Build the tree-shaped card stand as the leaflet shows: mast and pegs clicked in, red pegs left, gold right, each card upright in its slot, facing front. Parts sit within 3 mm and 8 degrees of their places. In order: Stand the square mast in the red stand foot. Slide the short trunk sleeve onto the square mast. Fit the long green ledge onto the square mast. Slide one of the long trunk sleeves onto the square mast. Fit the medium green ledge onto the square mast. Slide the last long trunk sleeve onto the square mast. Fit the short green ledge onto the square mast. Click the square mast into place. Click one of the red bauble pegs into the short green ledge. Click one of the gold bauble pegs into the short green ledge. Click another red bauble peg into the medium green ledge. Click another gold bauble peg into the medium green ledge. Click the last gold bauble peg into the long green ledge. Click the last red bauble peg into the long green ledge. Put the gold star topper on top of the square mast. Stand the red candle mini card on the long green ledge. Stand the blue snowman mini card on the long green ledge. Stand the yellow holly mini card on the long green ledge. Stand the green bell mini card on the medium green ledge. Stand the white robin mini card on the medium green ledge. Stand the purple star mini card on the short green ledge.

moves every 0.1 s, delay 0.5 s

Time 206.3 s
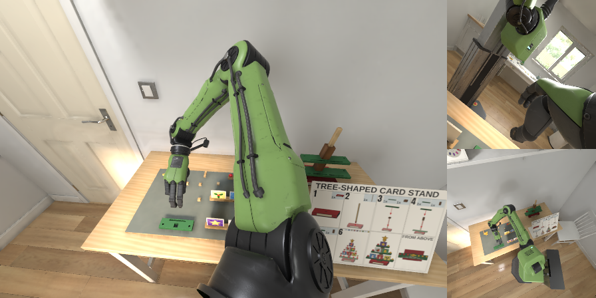C539 R463608319491595469499469405051t515514624i524580625m507580626r490540566e511518341 E440539

R499527500e498524501
R500526499e499524501
R500523500e500523500
R499523500e500522500
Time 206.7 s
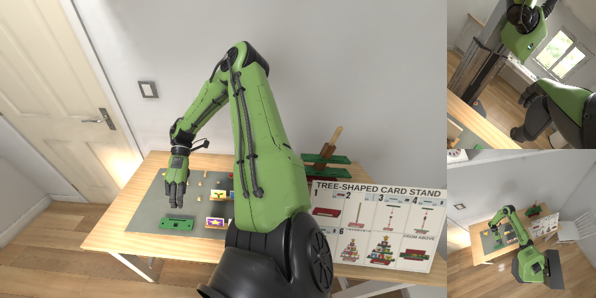C539 R463608319491595470499469405051t515514624i524580625m507580626r490540566e510518341 E440539

R499522500e500522500
R499518500e501520499
R499510500e502513499
hold
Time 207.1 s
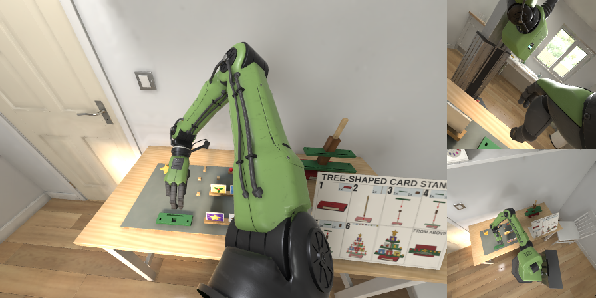C539 R464609319491595470499469405051t515514624i524580625m507580626r490540566e510519342 E440539

hold
R500500499
hold
hold
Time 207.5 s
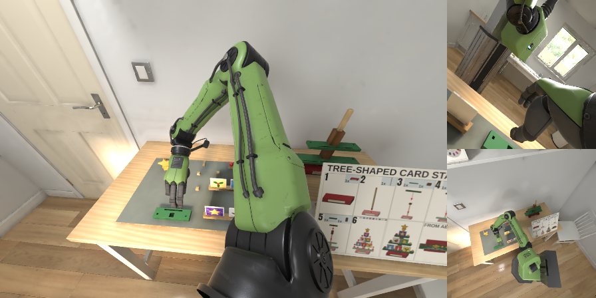C539 R463608319491595469499469405051t515514624i524580625m507580626r490540566e511518341 E440539

R499515500504501496500t500499500
R498530500508503492500
R496539500510503494500
R496539500511502499500
R497534499510502504500
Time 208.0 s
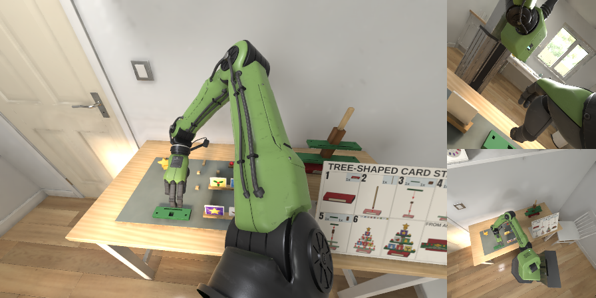C539 R463608319491595469499469405051t515514624i524580625m507580626r490540566e511518341 E440539

R497527498509502509500
R497522498508502510500
R498518499507501509500
R498513499506500507500
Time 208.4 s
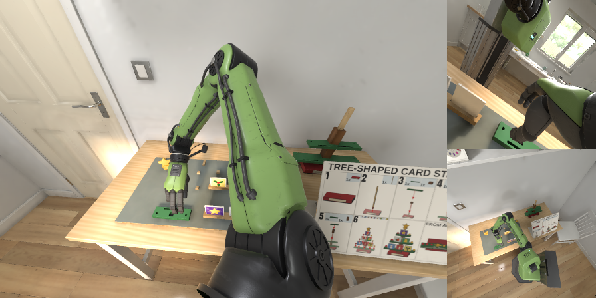C539 R463621319498598481494481402052t515513624i524580625m507580626r490540566e501521341 E440539

R498509499505500505500
R499505499503501503500
hold
Ri500501500
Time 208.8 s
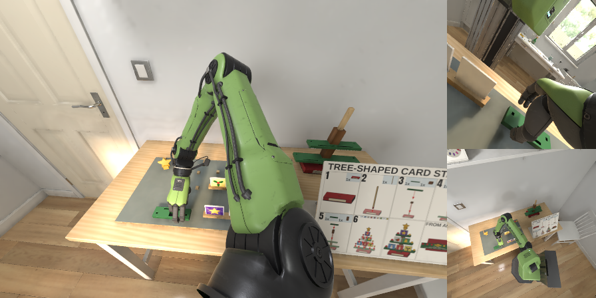C539 R461632319486599494492493401052t515513624i524580625m507580626r490540566e502525343 E440539

hold
Ri500502501
hold
Rt500505500i500497501m499495500
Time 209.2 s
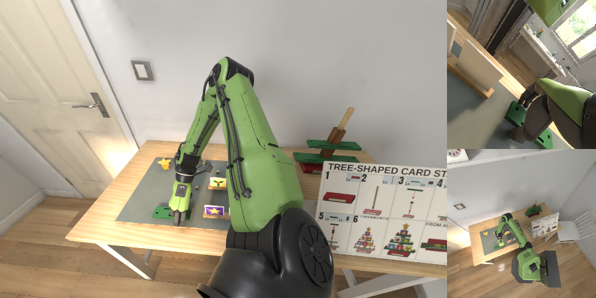C539 R460636319480598500492498400052t515513624i524579625m507580626r490540566e504526344 E440539

Ri500495500
Rt500505500i500495500m500494500
Rt500504500i500494500m500494500
Rt500504500m500494500
Rt500504500i500494500m500494500
Rt500499500i500493499m500499499
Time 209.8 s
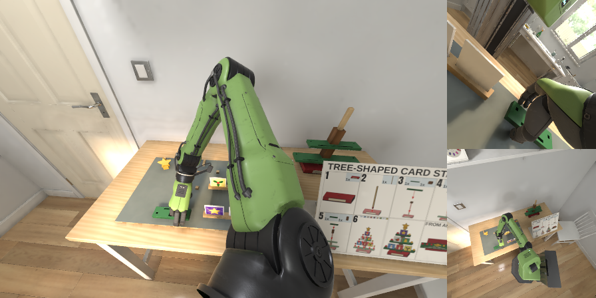C539 R460635319480598499492498400048t515515624i524579626m506578626r490540566e504526344 E440539

Rm500500499
Ri500493499
hold
hold
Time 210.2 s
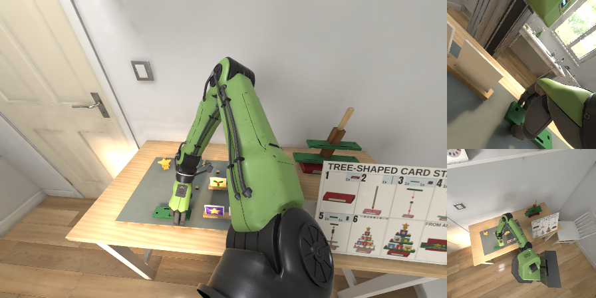C539 R461635319480598499492497400040t515519625i524577626m506571626r490540566e504526344 E440539

Ri500494500
Rt500509499i500495499m500496499r500500499
Rt501519496i499490498m500492497r500500497
Rt502526494i499486497m500488496
Rt502523494i499489498m499487496r500500497
Ri499488497m499485495r500500497
Rt501522494
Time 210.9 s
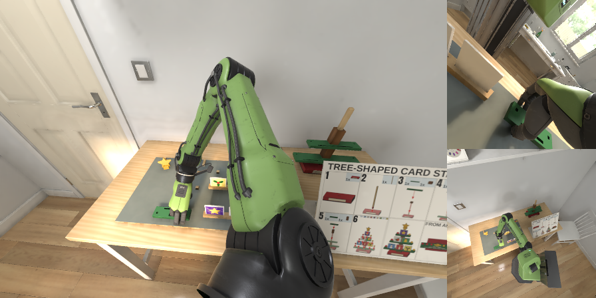C539 R461635319480598499492497400040t515518624i524575626m506571625r490540566e504526344 E440539

Rr500500497
R500500501500500500500i499489498r500501497
R499495502498499499500
R499489503496499499500r500501497
